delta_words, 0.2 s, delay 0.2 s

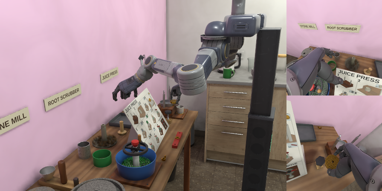R 192 568 1661, -23 96 -13, -47 0 88, 35, tips 15 12 124, 15 79 125, 6 45 62, -10 43 56, -22 41 51. L -102 387 1216, -13 87 48, 96 0 27, 86, tips 15 4 124, 24 -97 126, 6 -97 126, -10 -40 66, -21 -39 59. Base. Camera 725, -1 30 95, 100 4 0

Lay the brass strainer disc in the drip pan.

R left 19 down 14 away 100 cw 13 close 15t501516498i502484498m500500500r500500500l500500500 L right 0 close 1t500500500i500500500m500500500r500500500l500500500 B500500500
